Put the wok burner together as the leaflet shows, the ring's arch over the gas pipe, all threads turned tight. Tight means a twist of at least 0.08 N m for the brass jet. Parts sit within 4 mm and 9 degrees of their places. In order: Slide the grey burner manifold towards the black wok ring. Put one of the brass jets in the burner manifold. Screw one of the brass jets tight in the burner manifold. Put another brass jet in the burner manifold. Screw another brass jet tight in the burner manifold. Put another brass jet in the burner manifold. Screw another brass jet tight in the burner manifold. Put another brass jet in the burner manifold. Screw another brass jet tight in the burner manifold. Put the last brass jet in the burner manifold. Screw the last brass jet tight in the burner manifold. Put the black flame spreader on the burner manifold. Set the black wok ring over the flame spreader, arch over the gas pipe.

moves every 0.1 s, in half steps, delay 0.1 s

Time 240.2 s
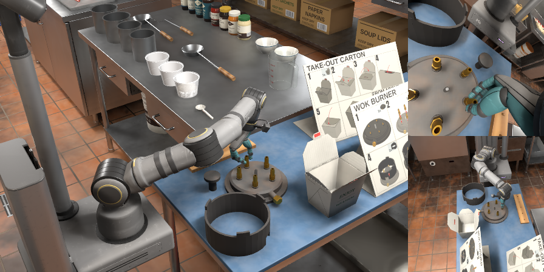C533 R522738576536593509409537480012t512528605i521552606m505554605e489681512

Rt501508497
R502500500500520500500
R502500500498548500500
R502500502498588500500t501509497
R503500503498622500500t501510497i499496499m500493498
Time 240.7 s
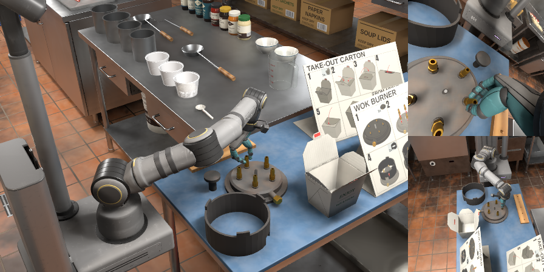C533 R522738576537593504408537491011t512529604i520551605m505554605e489681512

R505500505500648500500
R505500505500662500500
R507500505502668500500m499494498
R507500503502668500500i499495498
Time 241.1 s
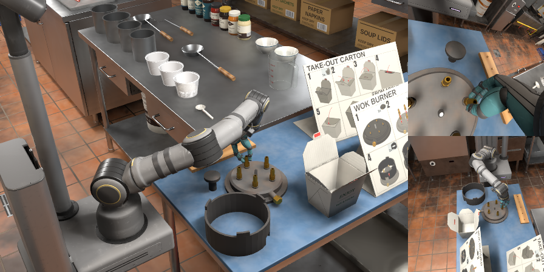C533 R522738576530593478425537555011t512529604i520551605m506554605e489679509

R508500500502668500500
R508500500502668500500e464428483
R510500498502670502500e455422499
R509500496502670500500
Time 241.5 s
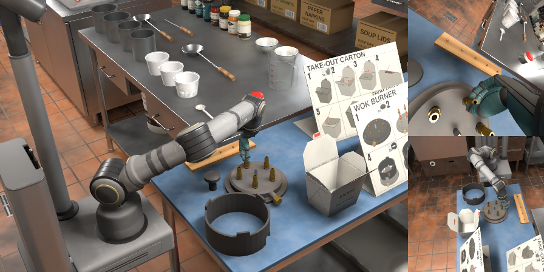C533 R522738576506593463485537592011t512529604i520551605m505553605e485671504

R509500496502668500500e450430523
R507498494502668498500e460448523
R507498492502668498500e479472515
R505498493502668498500e491488514
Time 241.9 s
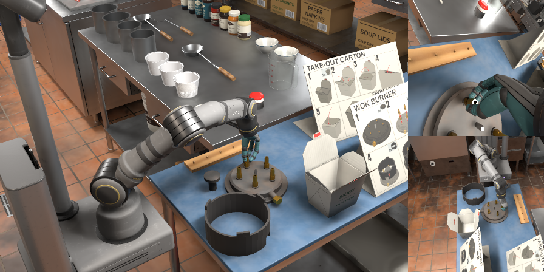C533 R522738575476593473562537570011t512529604i520551605m505553605e478660506

R502500491502668498500e501502516
R502500491500668498500e508512521
R500500492500668498500e514520528
R499500494500668498500e521530530
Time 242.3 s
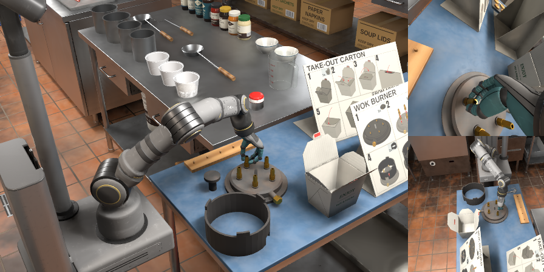C533 R522738575465593505592536487011t512529604i520551605m505553605e477659508

R499498494500668498500e523536532
R497498495500668498500e525542533
R495500495498668500500
R495500497498668500500
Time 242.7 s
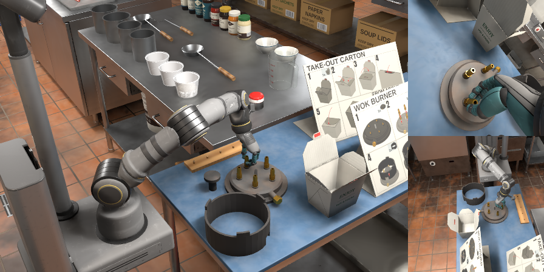C533 R522738575479594528557535426011t512529604i520550605m505553605e480664513

R496500499498648500500
R496500499498622500500e501512535
R498500498498590500500t502507498i499498499m500496498e482488541
R500500500500560500500t500502500i500499500m500499500e475478538
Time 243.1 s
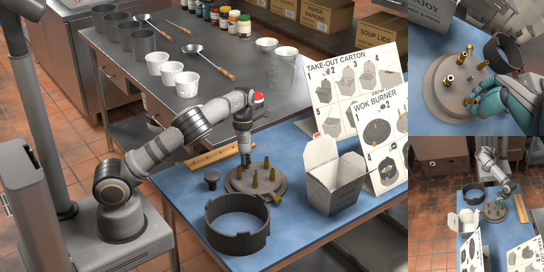C533 R522738575508594533480534408010t511529604i520550604m505553605e482668518

R500498500502534500500t500499500i500501500m500501500
Rt501499500i500502500m500502500
Rt501498500i500503500m500503500
R502498500t501498500i500503500m500504500
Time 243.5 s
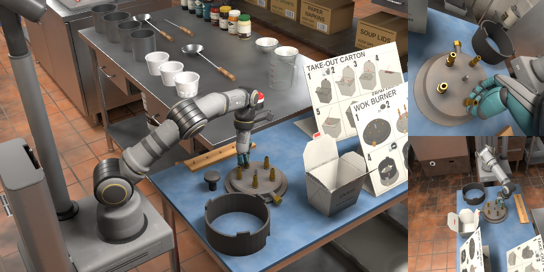C533 R522738575514594531462534414013t510527605i520551604m505554605e479665523

Rt501493499i500506500m500506500
Rt501494500i500505501m500503500
Rt501495500i500505501
R500500500500490500500
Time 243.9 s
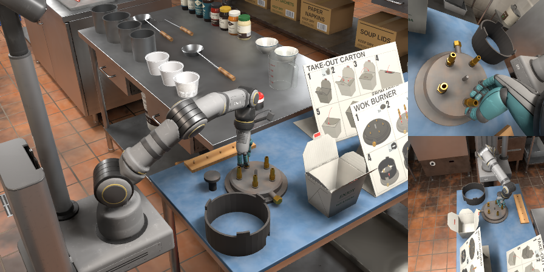C533 R522738575514594531462534414024t512521604i520557605m505559605e479665523

R500502500500456502500t501499500m501500500e509506484
R502502500500416502500e519514465
R506504499500378502500
R508502498502354500500
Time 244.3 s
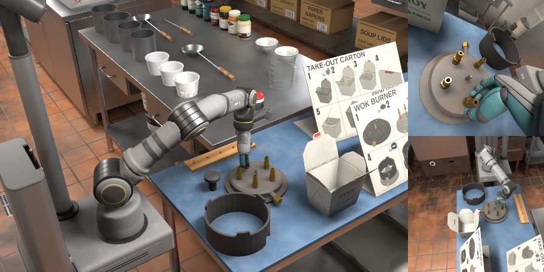C533 R522738575508594533477534409026t512520604i520558605m505559605e480666521

R509502502502340500500
R507502503502334500500
R505504505502332502500
R503504505502332502500
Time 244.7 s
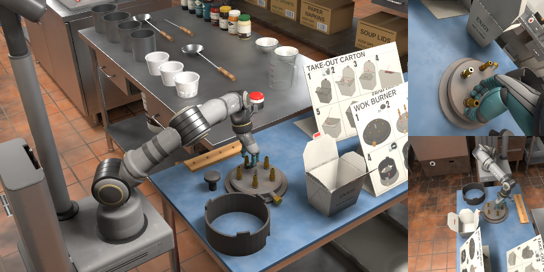C533 R522739576478594528557535425026t513520604i520558605m506559605e481665514

R501504506500332502500
R499504506500332502500
R499504506500334502500
R499504506500336502500
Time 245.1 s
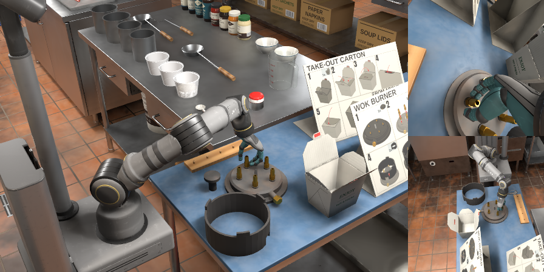C533 R522740576464593505592536486027t513520604i520558605m506559605e482666506

R499504504500348502500
R498504502500368500500t500504500i500496500m500496500
R498502500500408500500t500505500i500495500m500495500
R498502500502446500500i500494500
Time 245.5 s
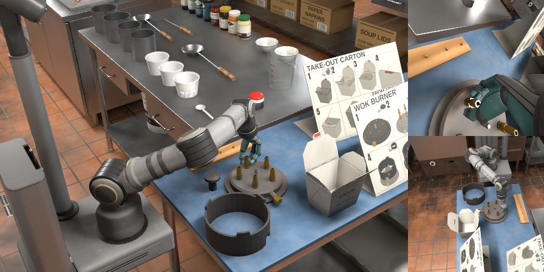C533 R522741576473593474568538563024t513521604i520557606m506557605e486673500

R500500500t500504500i500494500m500495500
Rt500504500i500494500m500497500
Rt500504500i500499500m499500500
Rt500502500
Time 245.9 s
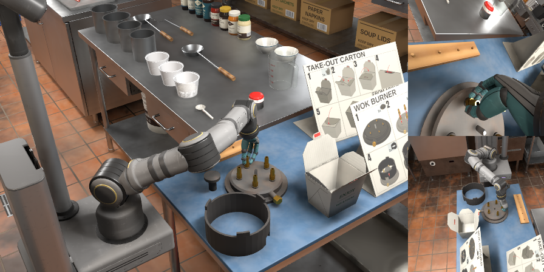C533 R522741576478593471557537573015t513525604i520552606m506554606e487675498

Rt500504499i499495499m500497499
Rt501508497i499492497m500494498
R500500500498506500500t501505498i499493498m500495498
R502498500498524500500t501506498
R502498498498544502500t501508498i498494498m500495498
R502498498498562502500t501509497
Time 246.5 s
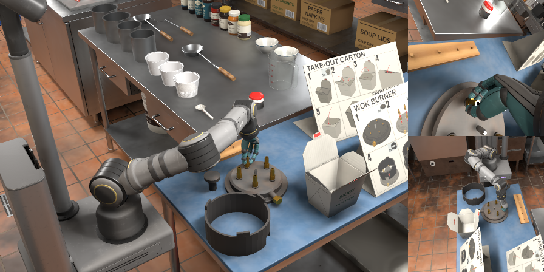C533 R522741576477593471559537572013t513527604i521551605m505553605e487675499

R502498498500570502500t501510497i499493498
R503498497500572500500m500494498
R503498495500572500500t503511497m500493498
R503498495498572500500t503512496i498494498m500492497
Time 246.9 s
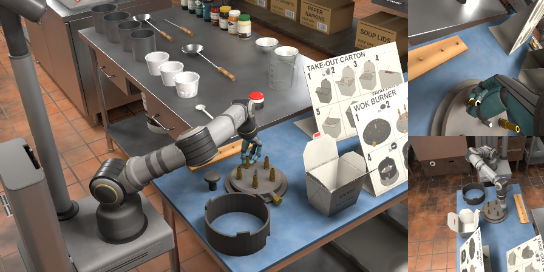C533 R522741576468593481579538548012t511527604i521549605m505553605e485671500

R501498496498572500500t504513496m499492497
R501498496498572500500
R501498494500572500500t505513496m499491497
R501498494500572500500t506513496
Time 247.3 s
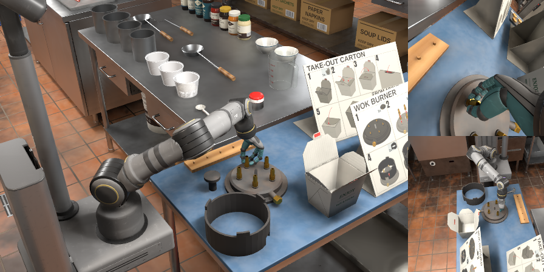C533 R522741576463593494591538516011t510528604i520548605m505554605e483668503

R501498494500572500500
R500498492498574502500
R500500492498574502500
R498500490498574502500
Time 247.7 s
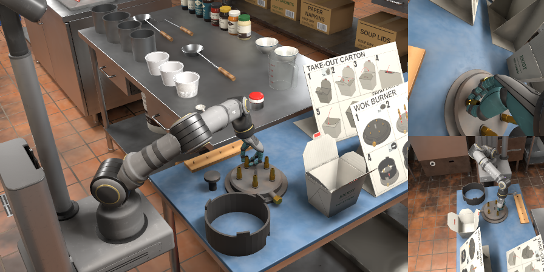C533 R522741576464593508591537481010t512528604i520547605m506554606e482665506

R496500491498572502500
R496500491498572502500i499497499m499489496
R494500491500572502500m499490496
R494500491500574502500
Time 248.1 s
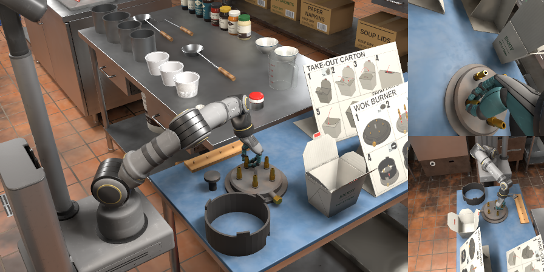C533 R523741576468593520579538452010t513528604i520547605m506555606e481665510

R492498491500574502500
R490500492498574502500t500510496i500499499m498488495e505510513
R490498492498566502500t499508497m498487494e511518506
R491498494498546502500
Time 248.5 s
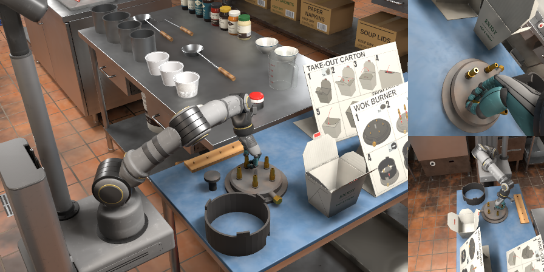C533 R523741576478593531556538426007t516531603i519546604m506555606e481665513

R493498495500526502500t498509497m500489496
hold
hold
Rt497511496i499499500
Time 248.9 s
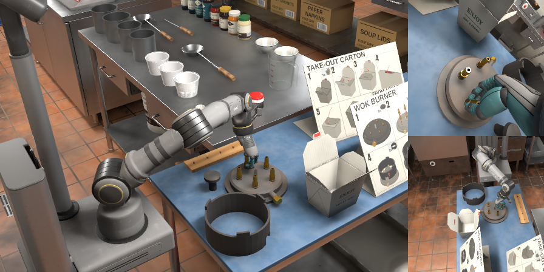C533 R523741575486593534535537414008t516529604i520547604m505553605e482667513

hold
Rt498507498i500499500m500494497
R496500499502496502500t500502500i500499500m500498500
Rt500499500i500500499m500501500
Rt500499500i500501500m500502500
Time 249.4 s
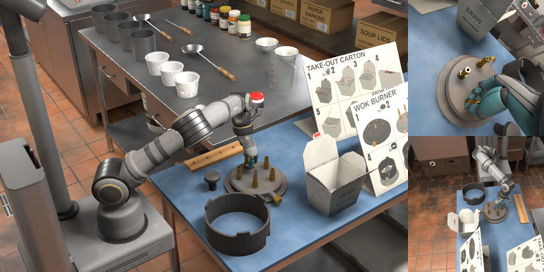C533 R523741575486593535535537414010t516528604i520547605m506553605e482667513

R496496499500500502500t500498500i500502500m500503500
R496486499t500498500i500503500m500503500
R496466499500500500500t499494500i500508500m500504500
R496430499500496500500t497493500i500510500
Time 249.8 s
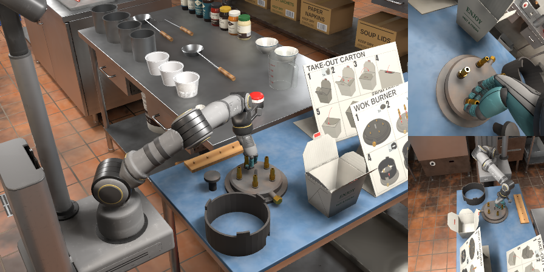C533 R522740575485593535535538414016t517526604i521551605m506556605e482667513

R493404497498482498500t497496500i499508500m500501500
R484406491495446497500t498493500i500509500m500506500
R470428486491408494500t499489500i500511500m500511500
R459458480488380490500t499484501i500515501m500516500
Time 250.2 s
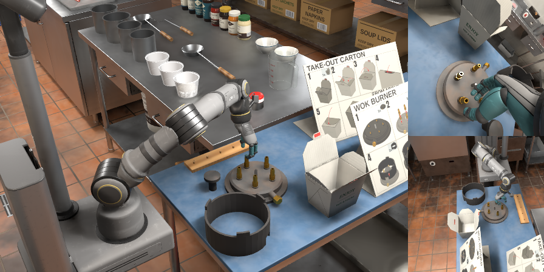C533 R521729575484593533542537417027t514520604i520560605m506559605e479662512

R455478479489366486500t499484501i500515501m500516500
R452492477490362484500t499489500
R450500478492360481500m500505500e465476411
R448504476496360480500e469490400
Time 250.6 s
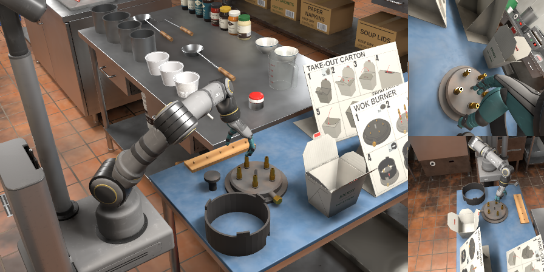C533 R514724571474596510590528466063t513502605i520577606m506578605e474655502

R448504476500360482500e476510388
R448504474505362483500t500499500e483532379
R448502474506362482500e493558373
R448502474511362483500e501586371
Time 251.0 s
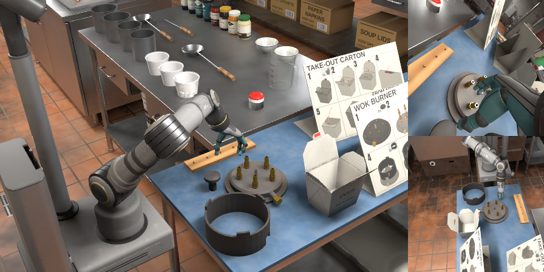C533 R507724567481598495594519528065t512501604i520578606m506578605e469655487

R449502472514360487500e510614375
R449508472516360490500e505616390
R453518473519366492500e501600418
R458534476518380496500e499574447
